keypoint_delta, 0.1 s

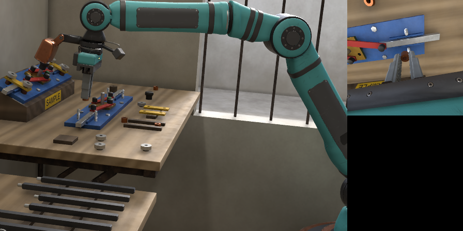R -225 360 1611, -9 100 1, -8 0 -100, 17. Camera 447, 2 24 97, 100 -7 0

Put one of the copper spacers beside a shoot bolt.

R482514494499500484498500518
